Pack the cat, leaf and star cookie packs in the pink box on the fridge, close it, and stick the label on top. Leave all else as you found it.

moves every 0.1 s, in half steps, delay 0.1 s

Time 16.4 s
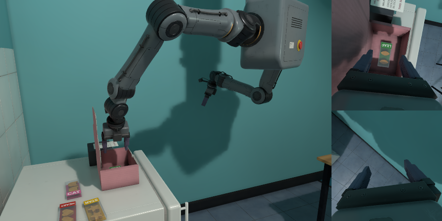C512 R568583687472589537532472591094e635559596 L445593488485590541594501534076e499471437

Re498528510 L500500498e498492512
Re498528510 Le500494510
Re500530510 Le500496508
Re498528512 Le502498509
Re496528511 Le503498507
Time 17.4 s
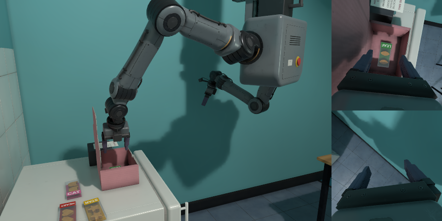C512 R568583687472589537532472591094e634574603 L445593488485590541594501534076e501470441

Re495522513 Le507504504
Re496520511 Le507504504
Re496518509 Le507504504
Re496518509 Le505504503
Re496516509 Le505504503
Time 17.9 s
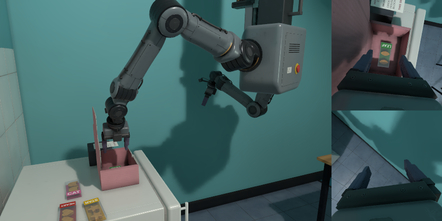C512 R568583687472589537532472591094e633579605 L445593488485590541594501534076e502470442

Re496516509 Le505504503
R500502500e496514507 Le506504501
Re496512507 Le506504501
hold
Re499508506 Le502504500
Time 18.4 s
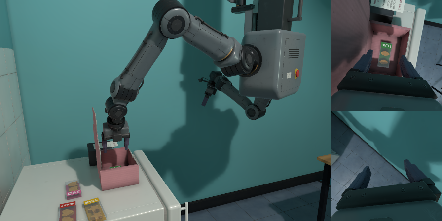C512 R568583687472589537532472591094e632583608 L445593488485590541594500534076e504471442

L500502500
hold
hold
hold
hold
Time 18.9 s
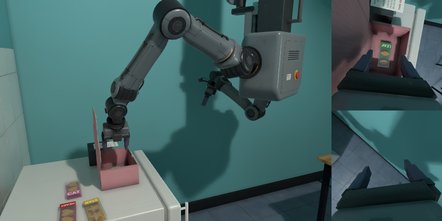C512 R568583687472589537532472591094e632584608 L445593488485590541594500534076e504472442

L514496493504482493500
L530492482509462484500
L549490467513448476500
L562492453514442472500
L560494443514440472500
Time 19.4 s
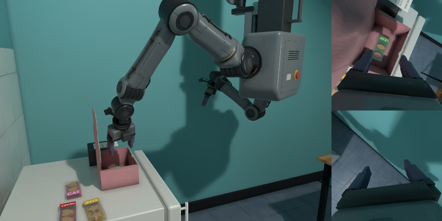C512 R568583687472589537532472591094e632584608 L455591481484589543575482564076e512468437

L551500439514438470500
L539506436514438470500
L529508436514438470500
L519510434514438470500
L511514435512438470500
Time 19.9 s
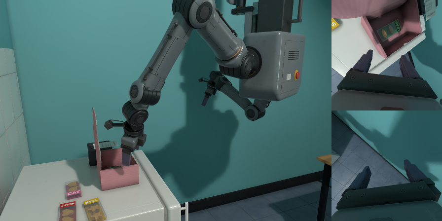C512 R568583687472589537532472591094e632584608 L465592465483588545524460588076e519466431

L503516435512438470500
L495516436512438470500
L488514436512440470500
L484514436512440470500
L478514436512438470500
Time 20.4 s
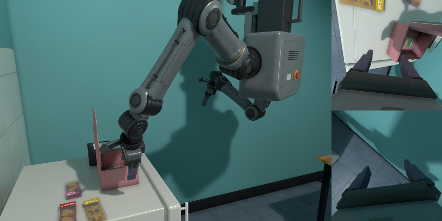C512 R568583687472589537532472591094e632584608 L464596447482587545460452578076e523471425

L474512438512438470500
L471510439512438472500
L467508440510438471500
L465508442510438469500
L464506444512436472500
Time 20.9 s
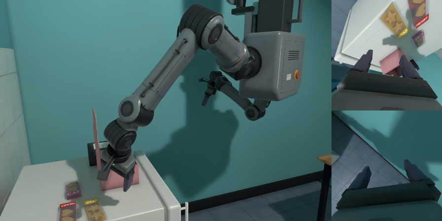C512 R568583687472589537532472591094e632584608 L456599430481588544413464533076e524480420

L465504448512436472500
L467506453512438472500
L466512465509438473500
L468518475509440475500
L478524489508450479500
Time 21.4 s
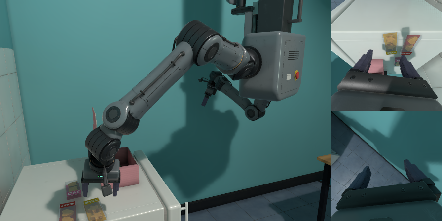C512 R568584687472589537532472591094e632584608 L447601418479589541404490473076e522490418

L485524501505464485500
L493516503502482492500
L496504501500494498500
hold
hold
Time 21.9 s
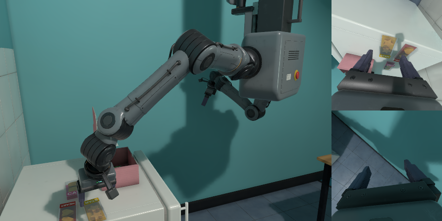C512 R568584687472589537532472591094e632584608 L444605417478589540412500452076e519496418

L493524515500502500500
L484548529
L480558539
L481554533
L487546524
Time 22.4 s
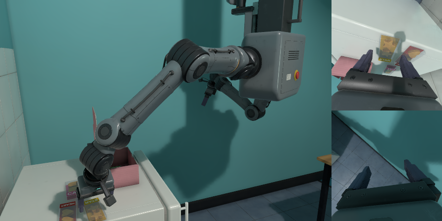C512 R568583687472589537532472591094e632584608 L440615424479589540412500453076e515502421

L493534515
L496518507
hold
hold
hold
L500500500500500500473
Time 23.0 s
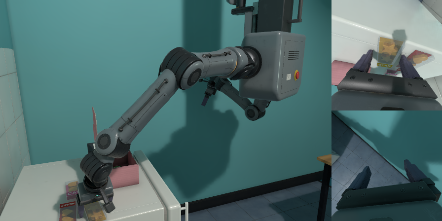C512 R568584687472589537532472591094e632584608 L439621426479589540412500453076e511507424

hold
hold
hold
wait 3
L500500500500500500493
L500484502500500500504
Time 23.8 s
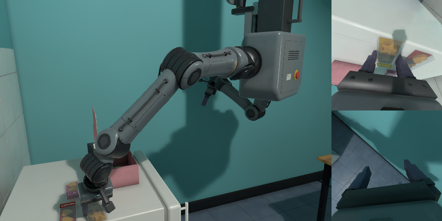C512 R568584687472589537532472591094e632584608 L439621426479589540412500453053e511507424

L502458502
L515440507504502501500
L535432521510506502500
L556438538512506502500
L571452553512506500500
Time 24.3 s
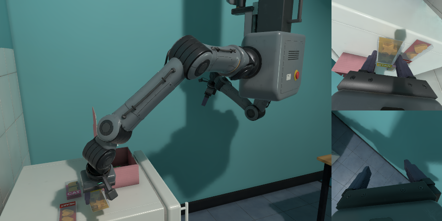C512 R568584687472589537532472591094e632584608 L442609429478588543411500454053e518498419

L568458567510508500500
L553454574508508502500
L533448580504508501500e536466493
L515448587500506500500
L502454592498506500500
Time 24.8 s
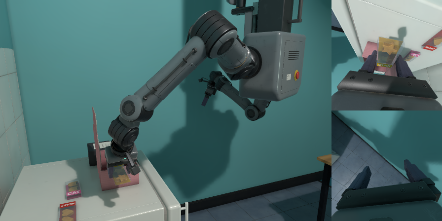C512 R568584687472589537532472591094e632584609 L458594449480584550408502460053e533483414

L493462595498506500500
L487472595496504499500
L481484596494504499500
L475498595494504499500
L471512594494502499500
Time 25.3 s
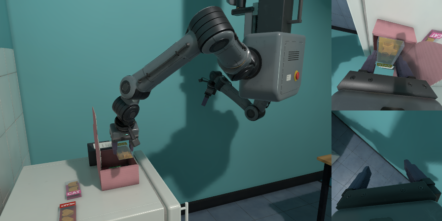C512 R568584687472589537532472591094e632584609 L455586475483586547406501465053e525485417

L471526576494502499500
L475536546494502501500
L482530521494500501500
L493514507
L498504500500500500500
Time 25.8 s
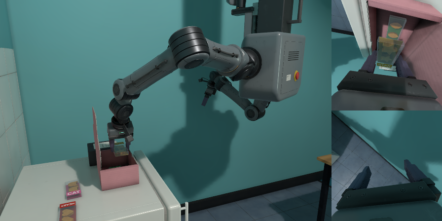C512 R568583687472589537532472591094e632584609 L449593489484589543406500466053e515494422

hold
hold
L491520496
L483542493
L483556495
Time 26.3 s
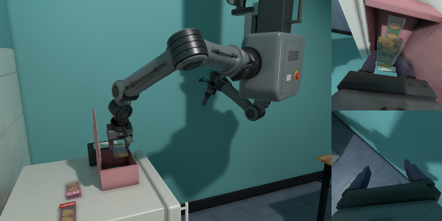C512 R568584687472589537532472591094e632584609 L448595489484589543406500466053e514495423

L487562495
L495564497
L498556500
L500544498
L500530498
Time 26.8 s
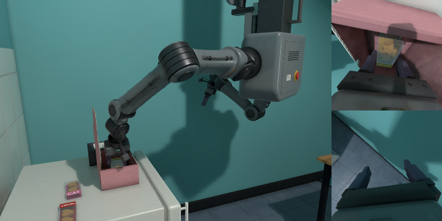C512 R568583687472589537532472591094e632584609 L445613488484589543406500466053e508505427

L500516498
hold
hold
hold
L500500502500500500523
hold
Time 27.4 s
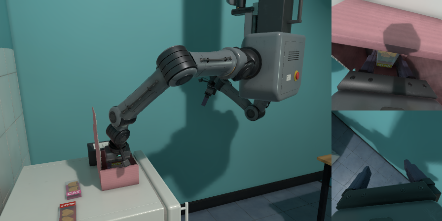C512 R568584687472589537532472591094e632584609 L445616488484589543406500466053e507506427

hold
hold
hold
hold
L500482500
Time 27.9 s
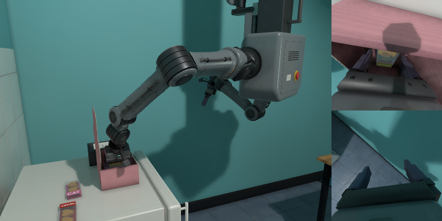C512 R568584687472589537532472591094e632584609 L445616488484589543406500466076e507506427

L498452500498500498500
L504428491502500500500
L518416473509500504500
L535426450513498505500e562428464
L545448427513498505500e570432465
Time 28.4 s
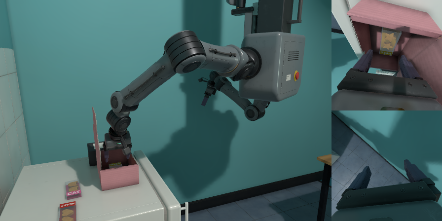C512 R568583687472589537532472591094e632584609 L448600484482587546406500465076e513496423

L546468413513500505500e567446471
L542484404511500504500
L530498400511498504500
L521508396509498504500
L506518397507498504500
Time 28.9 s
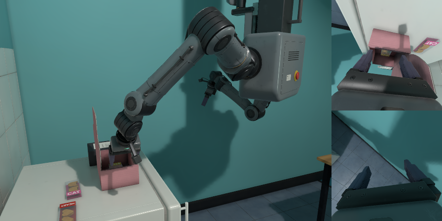C512 R568584687472589537532472591094e632584609 L459594456478580556407499464076e531483415

L487526400506498501500
L463532411
L437536426500498500500
L416530453496496499500
L402522482493496496500
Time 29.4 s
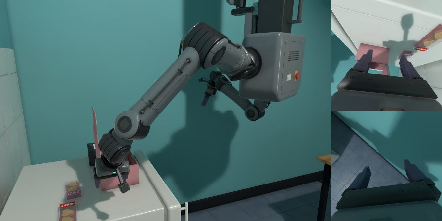C512 R568584687472589537532472591094e632584609 L449602435477579557407500462076e525492415

L394510511491498496500
L395500534489496496500
L410494543489496496500
L432494545489498496500
L444494544489498496500
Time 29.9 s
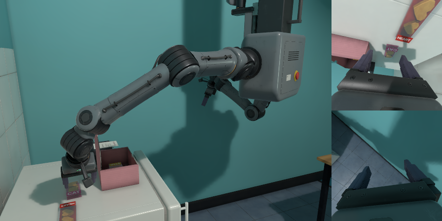C512 R568584687472589537532472591094e632584609 L421602442479585549408500460076e506508428

L454500544489496496500e449564559
L466512546489498494500e447552571
L476514538489500494500e456530567
L483504523e474510540
hold
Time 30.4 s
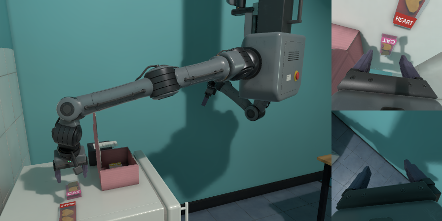C512 R568583687472589537532472591094e632584609 L412604452482589542409500459076e495519444

hold
hold
L495526513
L490550529
L489562535
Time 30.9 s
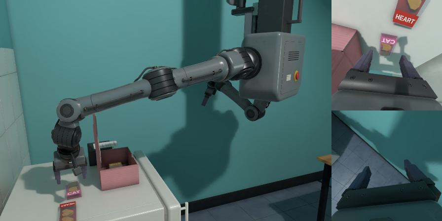C512 R568584687472589537532472591094e632584609 L411609454482589541409500459076e494522447

L486560530
L487546522
L491532516
L495518507
hold
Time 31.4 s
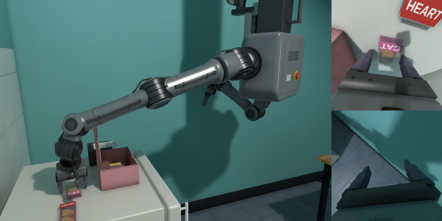C512 R568583687472589537532472591094e632584609 L409621460482589541409500459076e490530459

hold
hold
L500500500500500500473
hold
hold
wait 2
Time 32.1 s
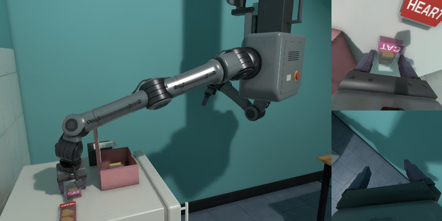C512 R568584687472589537532472591094e632584609 L409621460482589541409500459061e490531459

hold
L500496498
L503472496500500500494
L506448491
L524442464
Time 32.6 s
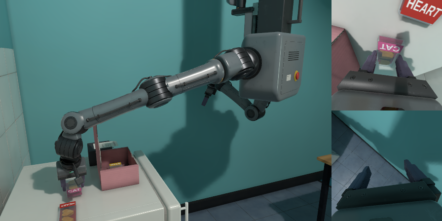C512 R568583687472589537532472591094e632584609 L409617460481589541409500459053e490529457

L543452439502502498500
L551466431502502500500e557444399
L551480439
L558486444
L569490442502502498500
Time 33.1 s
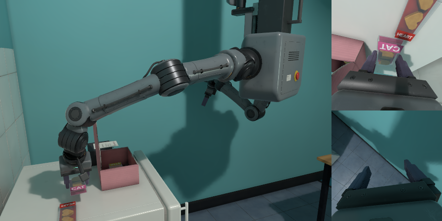C512 R568583687472589537532472591094e632584609 L422606442482589541409500459053e505509430

L585490444
L595488452
L600484471502502500500e560434463
L597478503
L589472534502502498500
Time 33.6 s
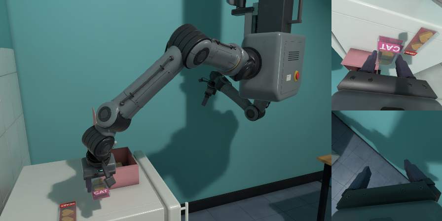C512 R568584687472589537532472591094e632584609 L445603433482589542408500461053e516492421

L571468561502504498500
L551468580
L533468592
L517470597500504500500
L504472601
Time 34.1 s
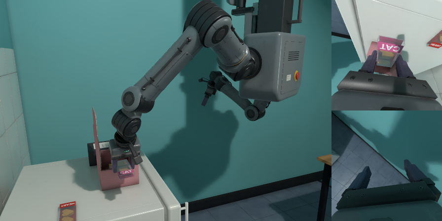C512 R568584687472589537532472591094e632584609 L460594452483588544407501462053e528478418

L494474603
L484478603500502500500
L472486600
L461496594498502500500
L455508581498504502500
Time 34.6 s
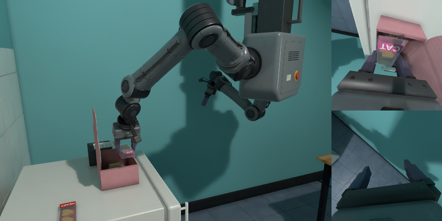C512 R568584687472589537532472591094e632584609 L455589482484589543406500465053e520483421

L459524553
L468528526
L486516509
L496504501
hold
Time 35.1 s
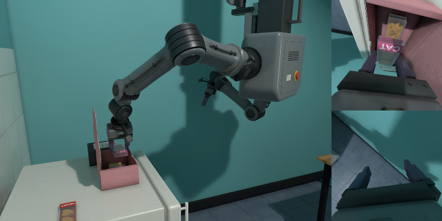C512 R568584687472589537532472591094e632584609 L448594490484589543406500466053e513491424

hold
L491526496
L481552494
L485564495
L491564496498500500500
L495554497
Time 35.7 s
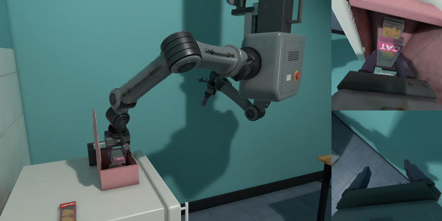C512 R568583687472589537532472591094e632584609 L445605489484589543406500466053e508500427

L498538500500500500500
L500520498
hold
hold
L500498502500500500523
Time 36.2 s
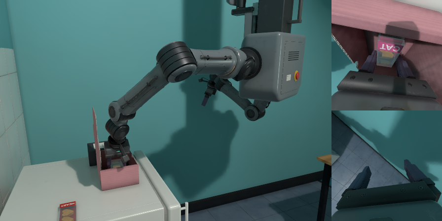C512 R568584687472589537532472591094e632584609 L445612489485589543406500466053e507503428

hold
hold
L500500500
hold
hold
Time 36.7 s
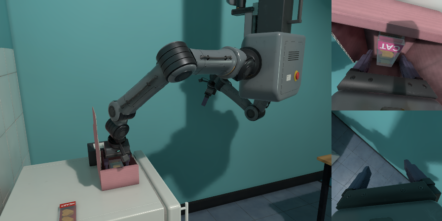C512 R568584687472589537532472591094e632584609 L445612489485589543406500466076e507503428

L500496500
L500472500
L504446503
L517430516495500497500
L534426533491500494500
L547434548493500495500
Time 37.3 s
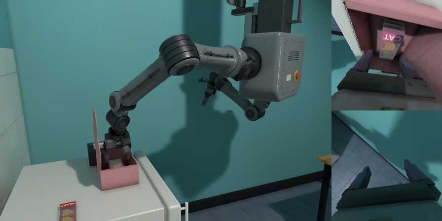C512 R568584687472589537532472591094e632584609 L447601491485590541406500466076e510497426

L552450555495500497500
L543480551
L527504540502500502500
L514508523
hold
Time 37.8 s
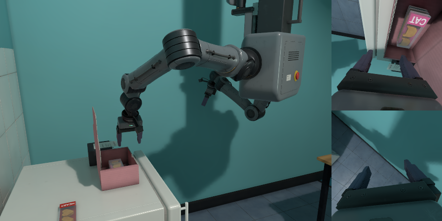C512 R568583687472589537532472591094e632584609 L458592503486592538406500466076e511495425

hold
hold
L500522502500500500460
L499544506500500500460
L498550508500502500460
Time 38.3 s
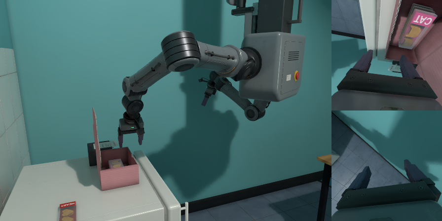C512 R568584687472589537532472591094e632584609 L458595505486591538406500466076e510496426

L496544507
L496540507500500500469
L497536505
L499522504
hold
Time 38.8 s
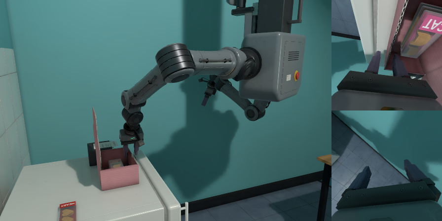C512 R568583687472589537532472591094e632584609 L458607507487591538406500466034e506504429

hold
L500500500
hold
hold
L500500500500500500466
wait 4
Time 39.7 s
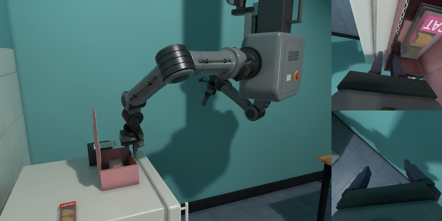C512 R568584687472589537532472591094e632584609 L458607507487591538406500466018e506504429

hold
hold
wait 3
L513500498
L536498493
L556498487500502500500
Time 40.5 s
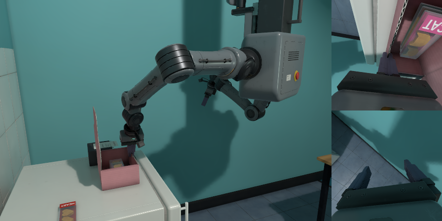C512 R568583687472589537532472591094e632584609 L460607506486591538406500467003e507502428

L566500485
L568500485500504500500
L568500485
L564500486500504500500
L556500487
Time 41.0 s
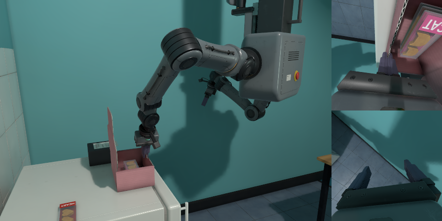C512 R568583687472589537532472591094e632584609 L478607502487591538405499469003e512492425

L538498491
L517498497
hold
hold
hold
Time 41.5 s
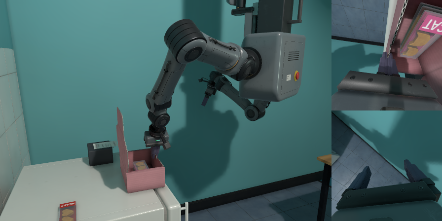C512 R568583687472589537532472591094e632584609 L484607501488591539405500470003e513489425

L500500500500502500537
hold
hold
hold
hold
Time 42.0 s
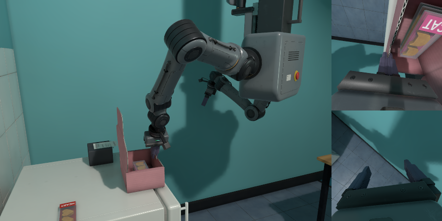C512 R568584687472589537532472591094e632584609 L484607501488591539404500471014e513489425

hold
hold
hold
L500498498
L501482496
